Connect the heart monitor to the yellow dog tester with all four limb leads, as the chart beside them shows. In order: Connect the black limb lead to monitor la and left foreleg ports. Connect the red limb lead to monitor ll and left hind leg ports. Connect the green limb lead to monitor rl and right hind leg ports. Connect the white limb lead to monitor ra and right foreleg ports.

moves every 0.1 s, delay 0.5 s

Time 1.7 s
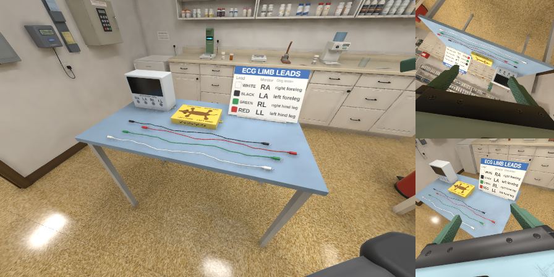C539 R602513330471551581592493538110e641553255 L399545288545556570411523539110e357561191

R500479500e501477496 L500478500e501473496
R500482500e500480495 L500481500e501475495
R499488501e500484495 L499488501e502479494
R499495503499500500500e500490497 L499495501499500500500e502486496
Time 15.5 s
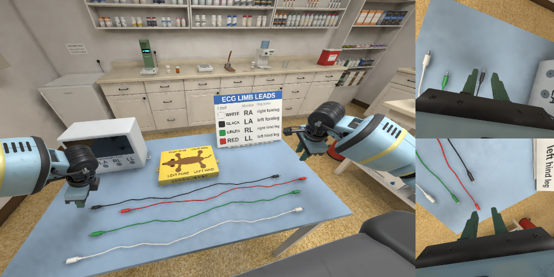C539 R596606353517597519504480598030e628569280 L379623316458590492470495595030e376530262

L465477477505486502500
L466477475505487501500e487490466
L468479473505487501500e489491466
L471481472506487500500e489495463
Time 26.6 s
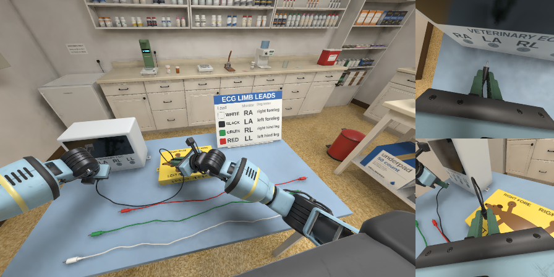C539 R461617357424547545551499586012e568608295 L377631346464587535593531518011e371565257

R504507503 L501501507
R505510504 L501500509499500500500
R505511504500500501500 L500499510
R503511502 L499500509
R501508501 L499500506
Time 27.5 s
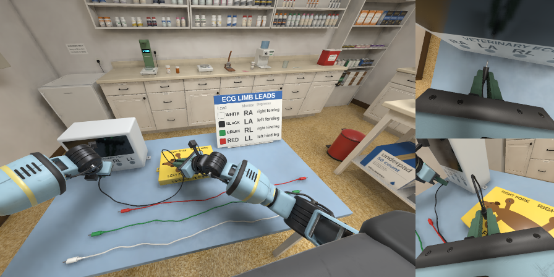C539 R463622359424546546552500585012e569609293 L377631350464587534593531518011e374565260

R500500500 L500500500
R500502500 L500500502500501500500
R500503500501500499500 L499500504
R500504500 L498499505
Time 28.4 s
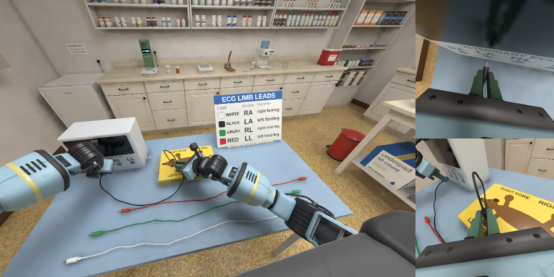C539 R463625359424546546552499585012e569610292 L377631353465587534593531517011e375565262

R500506501 L499501506
R500508501 L499501506
R500509501499500499500 L499501507
R500510501 L499501507
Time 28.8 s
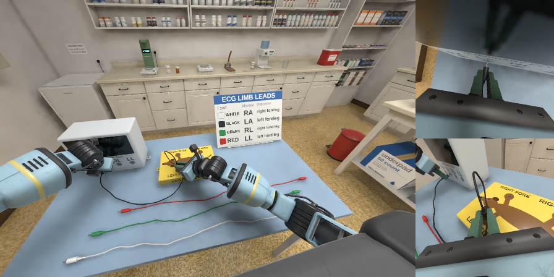C539 R463627359425546546552499586012e569610292 L377631355466587534594530517011e376565263

R500510501 L498500508
R500512501 L498500509
R500513501 L498500510
R500515501 L498500511
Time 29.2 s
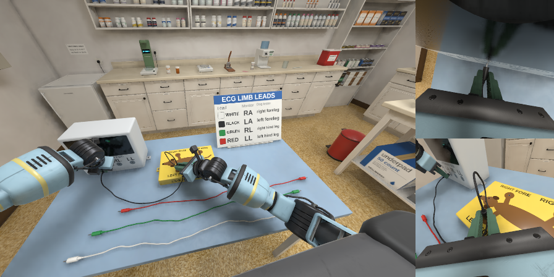C539 R463628359424546546552499586012e569610292 L376631357465587534594531517011e378566265

R500516501 L498500510
R500518501 L498500512
hold
hold
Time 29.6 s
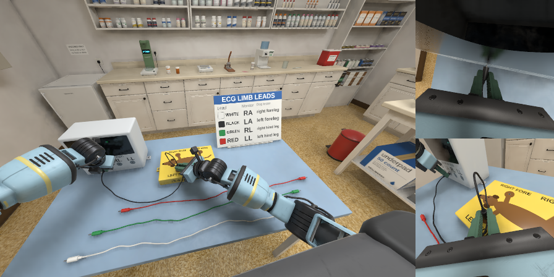C539 R463629359424545547552499586012e569611292 L376631358465588533594530517011e379566267

hold
R500519501
hold
R500520502
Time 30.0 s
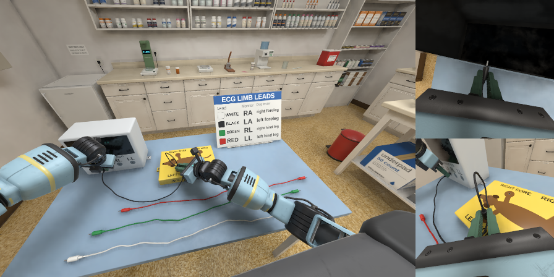C539 R463629360423543547552498585012e569611292 L376631359465588532594531517011e380566269

hold
R500520501
hold
hold
R500514501 L498501508
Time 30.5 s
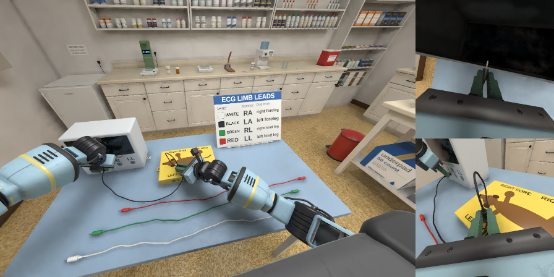C539 R463630360423543547552498586012e569611292 L376631359465588532594531517011e380566269

R500509501e501496505 L499501505
R500505501 L500501502
R501502501 L500501500
R501501501 L500500499
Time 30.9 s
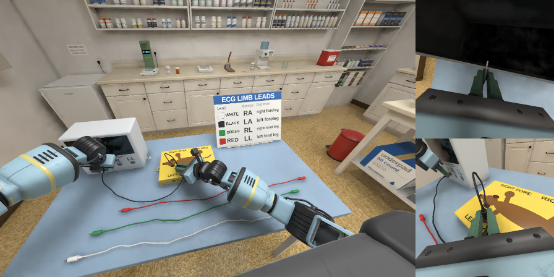C539 R463630360423543548552498586012e569611292 L376631359465588532594531517011e380566269

R501500501
hold
hold
R501499501
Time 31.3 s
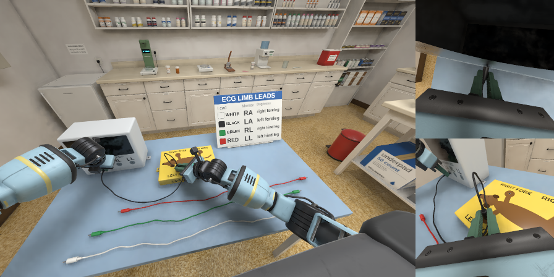C539 R463629358424546546552499586012e570610292 L376631358465587534594531517011e379565266

R501498501
hold
hold
hold
R501495500
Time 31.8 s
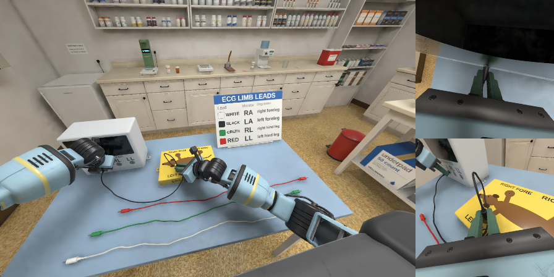C539 R463629358424547546552499586012e570610292 L376631358466587534594530517011e378565265

R501490500
R501489500
R501493500
R500496499
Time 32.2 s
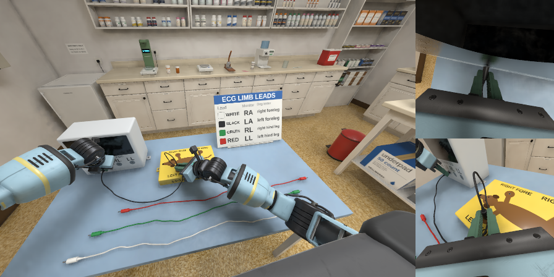C539 R463629359424547546552500586012e570609292 L376631358466587535594530517011e378565265

R499498499
hold
hold
hold
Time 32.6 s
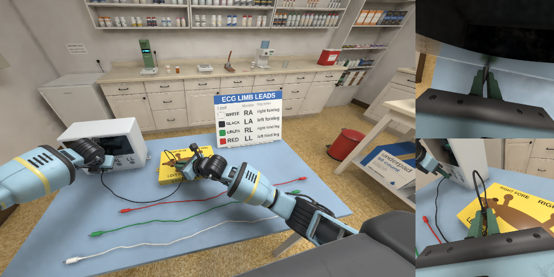C539 R464625359425547546552499585012e570609293 L376631358465587534594530517011e378565265

hold
hold
R501500499
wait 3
R500502500
R500503500500499500500
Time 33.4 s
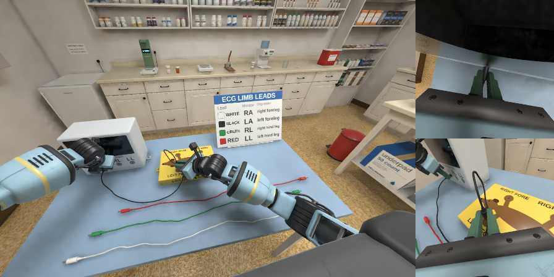C539 R463624359425547546552499586012e570609293 L376631358465587535594530517011e378565265

R500504499
R500504500
R500505499
R500505499
R500505500
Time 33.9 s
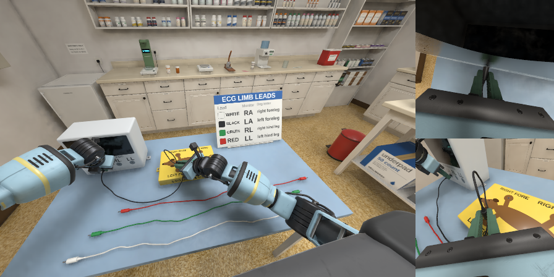C539 R464625359425547546552499586012e570609293 L376631358465587535594530517011e378565265

R500507500
R501508500
R501509500
R501510500
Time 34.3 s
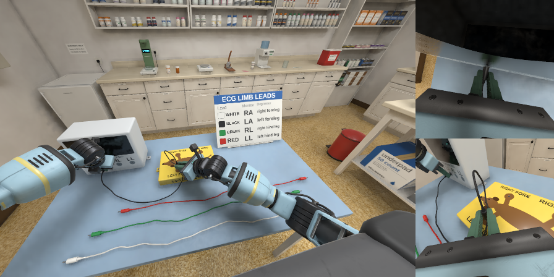C539 R464627358424547545551499586012e570609293 L376631358465587535594530517011e378565265

R501509500
R501511500
R501513500
R501515500
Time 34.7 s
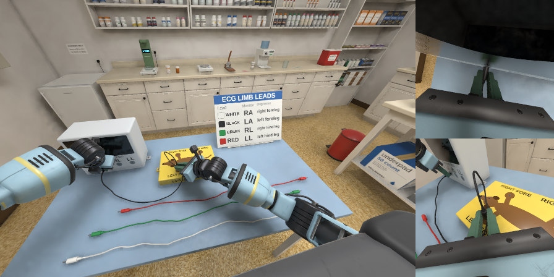C539 R463628359424546545551499586012e570610292 L376631358465587535594530517011e378565265

R501515500
R501518500
R501520500
hold
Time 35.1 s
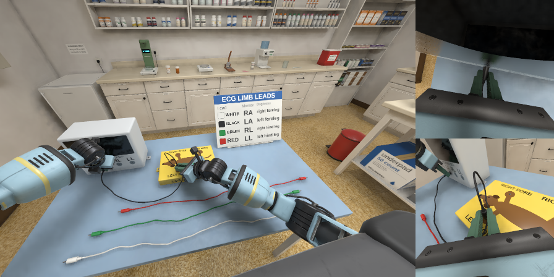C539 R463629359423545546551499586012e570610292 L376631358465587535594530517011e378566265

R500501501500500499500 L500501501500500500500
hold
R499501501499500499500
hold
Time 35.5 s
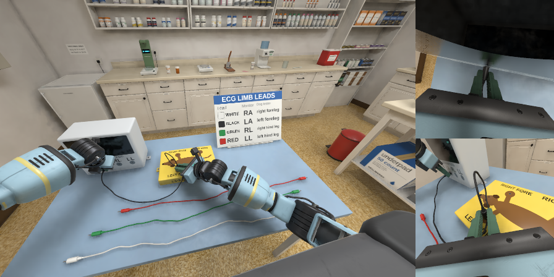C539 R463630359423544546551499586012e570611291 L376631358465587535594530517011e378566266

hold
hold
R500499501
R500498501
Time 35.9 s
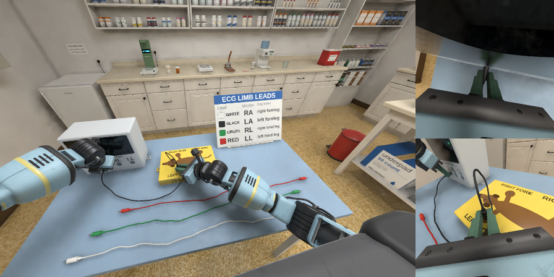C539 R463630359423543546551499586012e570611291 L376631358465587535594531517011e378566265

R500497500
R500496500
hold
hold
R500496500
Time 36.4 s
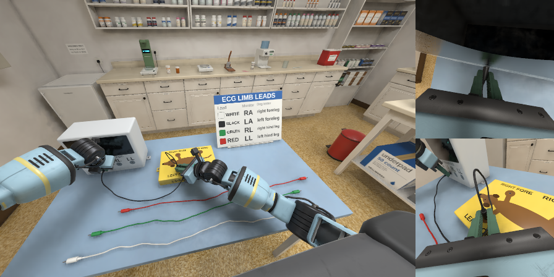C539 R463630359423544546551499586012e570610291 L376631358465587535594531517011e378566265

hold
hold
hold
R500500500 L499500502
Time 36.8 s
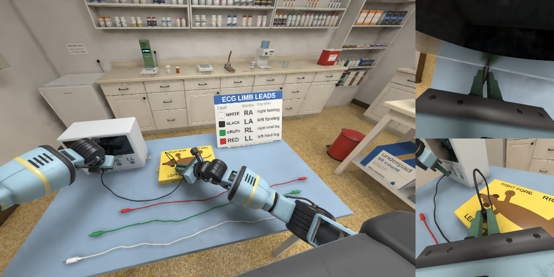C539 R463630359423545546551499586012e570610291 L376631358465587535594531517011e378565265

R500502500
L499500503
R500503501500500500518 L499500503501500500519
hold
hold
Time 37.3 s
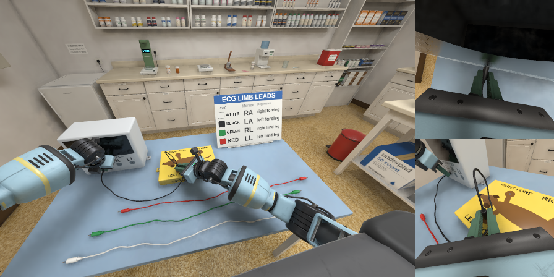C539 R463629359423545546551499586012e570610291 L376631358465587535594531517011e378565265

hold
hold
hold
R501500499 L501500499
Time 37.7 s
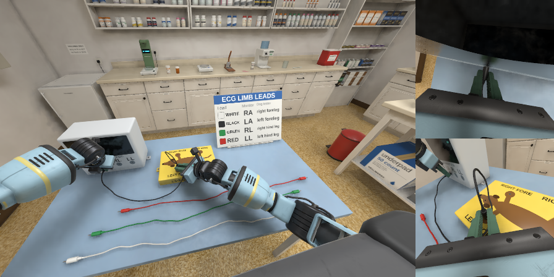C539 R463629359423544546551499586024e570610292 L376631358465587535594530517022e379565266

R504495497 L503496497
R509489495 L505490494
R517482492500499499500 L509483487500498500500
R526477490500499497500 L514481479500495499500
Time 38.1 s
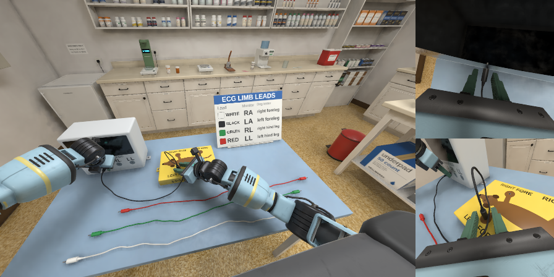C539 R463630359423544546551499586030e570610291 L376631359465587535594530517030e379566266

R536476489499497493500 L518483474501490498500
R544480489498496489500 L520487474502486498500
R550484491498494486500 L520492476503484498500
R552490493498493484500e542465509 L518495479503483498500
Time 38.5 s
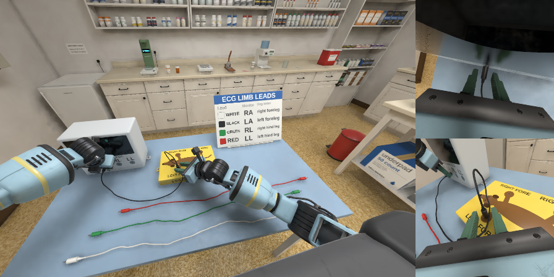C539 R466626357423544546551499586030e574610291 L377628356465587535594530517030e376564263

R552494494498493482500 L518497482502483497500
R552497495498493482500 L518498484502484497500
R551500497498493482500 L516500485502484497500
R550501498498493482500 L515500486502484498500
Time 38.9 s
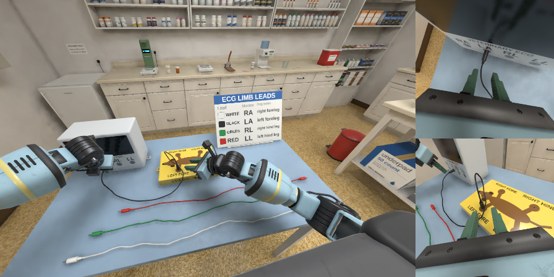C539 R483617352427554542547494588030e591601293 L385621346462587531590527533030e372562259

R550502498498493482500 L516501487502484498500
R549504498497493482500 L516501487502484497500
R549505498497493482500 L515501488502484497500
R548504499498493482500 L514501488503484498500
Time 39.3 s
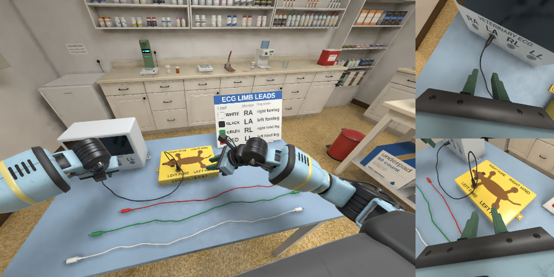C539 R506614350440572533535486593030e606588294 L393620338458587525580522556030e373563260

R548505500498493482500 L515501489503484498500
R548506500498493482500 L515502489502484498500
R549506500498493482500 L515503489502484497500
R549506501498493482500 L515503490502484497500e506502506
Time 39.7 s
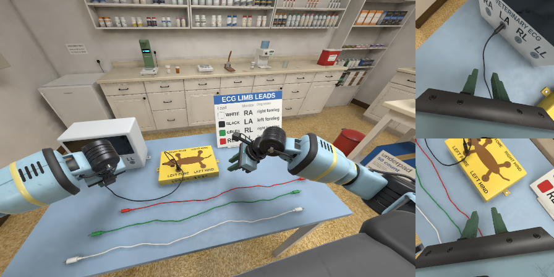C539 R527615348458587525521482596030e614578292 L400620332457588518565517575030e375565262

R548507501498494482500 L514503491502484498500e505496507
R547508501498494482500 L513503491503484498500e505494507
R548507501498493482500 L514504490503484497500e504494506
R548508501498493482500 L514504491502484497500e504494506
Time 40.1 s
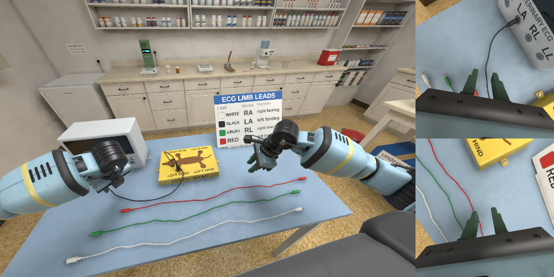C539 R548617347480596519505482598030e620572290 L406621327456589510545512589030e378568264

R548509501498494482500 L513506491502484498500e505495506
R547510502498494483500 L513506492502484498500e504494505
R544511502499494484500 L512507492502485497500e503495505
R540511502499494486500 L510508493502487498500e502500502
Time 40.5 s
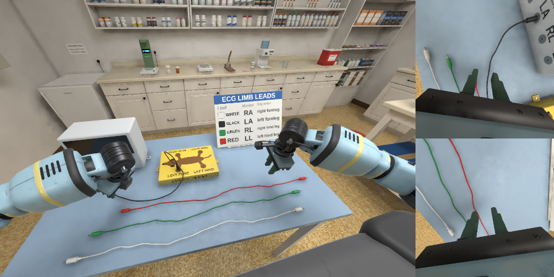C539 R570620347505599515491486599030e624568287 L412622322458591504522506597030e380566267

R534510502499495488500 L507508494502489498500
R527510503499497491500 L505508496501492498500
R518510502499498494500 L502510497501495499500
R510507501500499497500 L501508498501497500500
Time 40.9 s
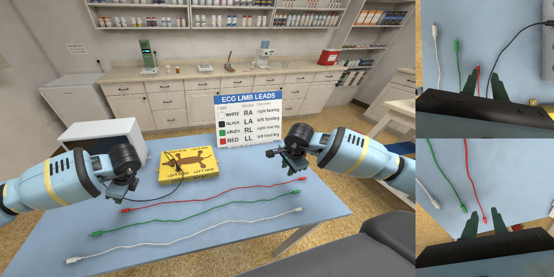C539 R591624348529595513478493597030e626566284 L418625319461592497498503600030e382564270

R505504501 L500505499500498500500
R502502501
R500501500 L500501500
hold
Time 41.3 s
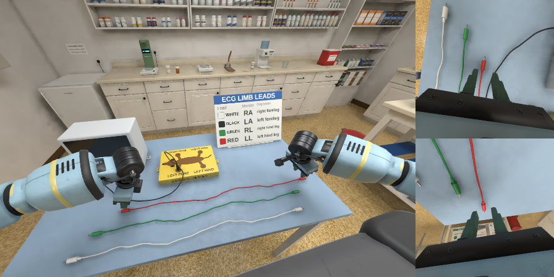C539 R605629349543589513472500596030e628566282 L421629316465593493483501599030e383566269

hold
hold
hold
hold
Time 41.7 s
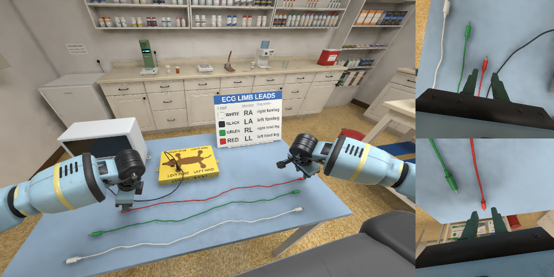C539 R607631349545588513471500596030e628567282 L421630316465593493481500598030e383567269

R500500501
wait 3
R502505501500504499493 L497506499500501500493
R505512502500507499500 L494513498
R508517502500508500500 L491518498500501500500
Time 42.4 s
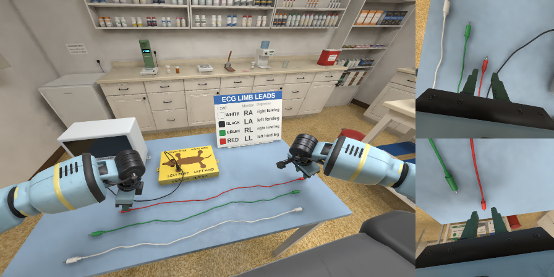C539 R607631349545588514471500596030e628567282 L421630316465593493481500598030e383567269

R510519502500507500500 L491519499
R509517502500504500500 L493517498500501500500
R507514501 L495514499
R504509501 L497510500
R501506500 L499507500
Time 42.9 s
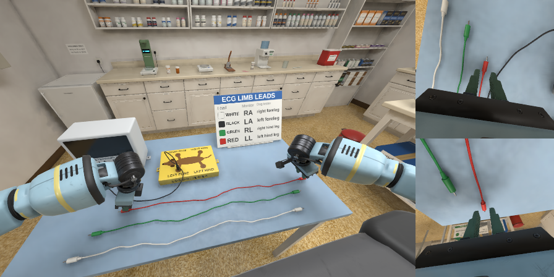C539 R608634349546588510478500597023e626569283 L419634315465593493482500598023e382569268

R500503500
hold
hold
R500502500500500500477 L500502500500500499477
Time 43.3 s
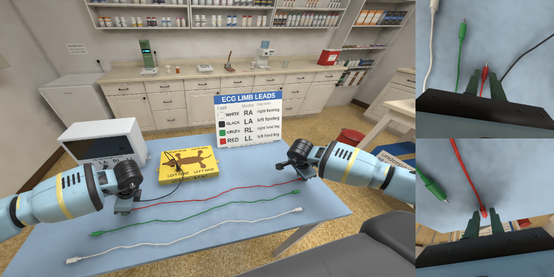C539 R612641350547588508483500599023e625571283 L416641315464593494483500599023e382572266

hold
L500502500500500500500
hold
R498497500 L501497500500501500500
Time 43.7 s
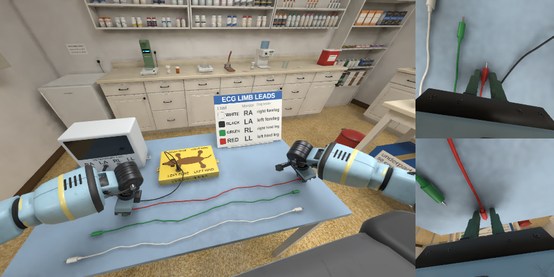C539 R612642350547588508483500599023e625571284 L416642315464593494483500599023e382572267

R495488500500501501500 L502489501500503500500
R487476500501502504500 L501482505500507500500
R477468499501503508500 L500481507499511501500
R467467499501504511500 L499484508499513501500
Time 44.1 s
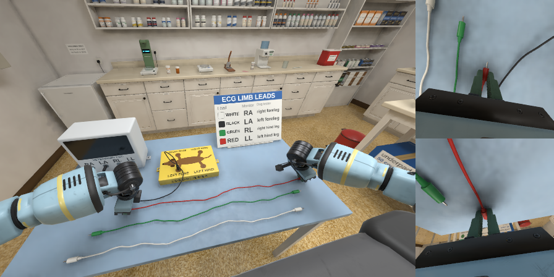C539 R612642350547588508483500599012e625571284 L416642315465594494483500599011e382572266

R460469501502505514500 L498488510499515500500
R456473501503506517500 L497490511499516500500
R455477501503506518500 L497492511500516500500
R455480501503506518500 L497493511500516501500
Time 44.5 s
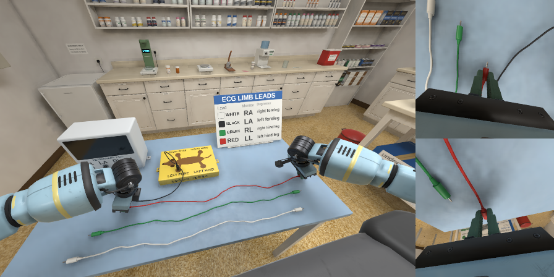C539 R606633350541591508486498599012e626568284 L417636317464593497493500600011e381568267

R456483502503506518500e496499506 L497495511500516501500
R456486503502506518500e496499506 L497495512499516500500
R456487503502506518500e495503505 L497496511499516500500
R456488503503506518500 L497497512500516500500
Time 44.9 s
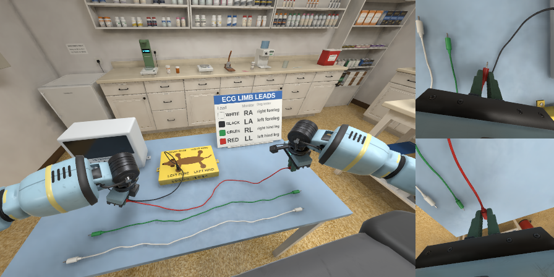C539 R587620351519598510495491599012e625567285 L416631321464593505517501599011e380565267

R457490502503506518500 L496498512500516501500
R457491503503506518500 L496498512500516501500
R457492504503506518500 L496498512499516500500
R457494503503506518500 L496499512499517500500
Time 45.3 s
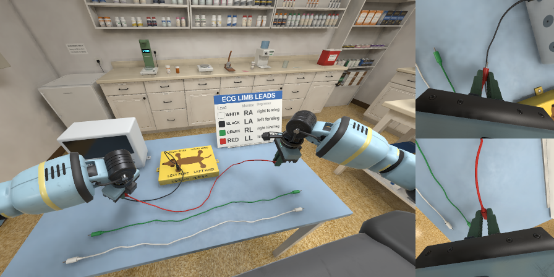C539 R568613352494599514508487599012e623567288 L414629326466593513540503591011e379562267

R457494504504506518500 L496499513500517500500
R457496504503506518500 L497499514500516500500
R456497504503506518500 L497500514499516501500
R456499505503506517500 L496501514499516501500
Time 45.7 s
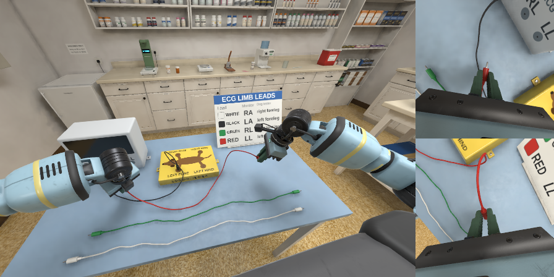C539 R548610354469593520521486597012e620571290 L413628332469593520562504579011e378560266

R456500506504506518500 L496501515500516500500
R456503506504507518500 L495501516500516500500
R455508506503507518500 L495502517500516500500
R456512507503506517500 L496502519500515500500
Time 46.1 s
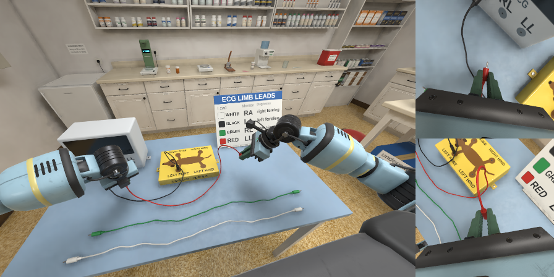C539 R529608356448581529534488593012e616578291 L411628338474593527579505561011e377559265

R460518508503505514500e475527498 L496503519499514501500
R468521508502504511500 L496504519499512501500
R478521506502503507500 L496504519500510500500
R486519504501501503500 L496504516500507500500
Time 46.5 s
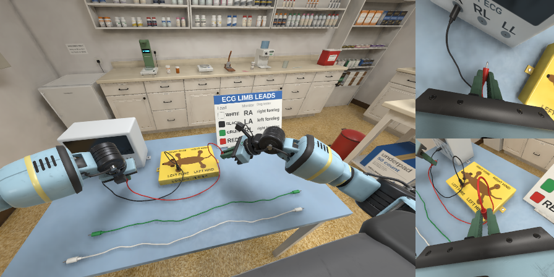C539 R510609359432563539545494589012e607589292 L409628345481593532592506539011e377559266

R492515503500500501500 L497502512
R496509502 L499502508500501500500
R499505501 L500501504
hold
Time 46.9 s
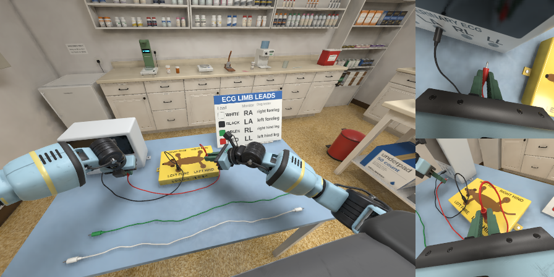C539 R495618362425549545551499586012e597599291 L408630353486593534597506521011e380560268

R500500500
hold
hold
R500501501501501501500 L499500501
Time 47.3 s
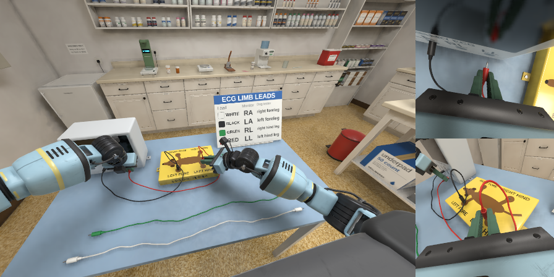C539 R493622363425548545551499586012e595601291 L407631357488593534598507518011e382561270

R500503502 L499500503500501500500
R500504502 L500500504
R500504501500500501500 L500500504
R500505501 L500501503499500501500
R501506501 L500501503
R501505501501500500500 L499500504500500500500
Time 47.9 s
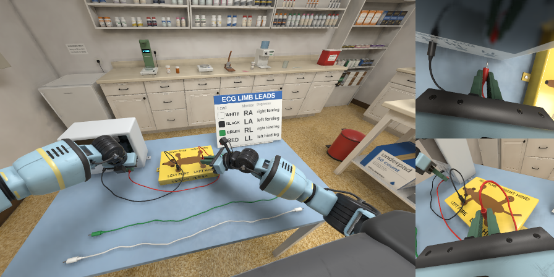C539 R493623363425547546552499586012e594602291 L407631357488593534598507518011e383561271

R500504500 L499499504
R500504500 L499500504
R500505500 L499500505
R500506500 L500500505
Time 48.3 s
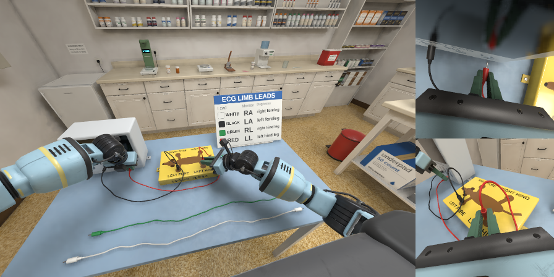C539 R493625364424547546552499586012e594602290 L407631359487593533598507517011e384561272

R500507500 L499500505
R500509501 L499500506
R500510501 L499500507
R500510501 L499500508
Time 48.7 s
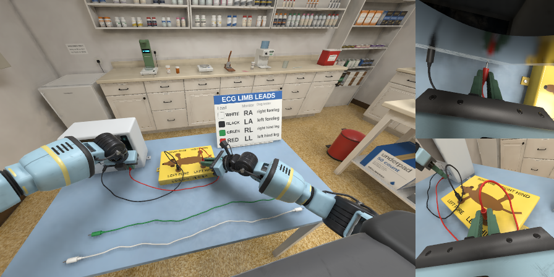C539 R493627364424546546552499586012e594603290 L406631361487593533598507517011e385561273

R500510501 L499500507
R500512502 L498500509
R500514502 L498500510
R500515502 L498500511
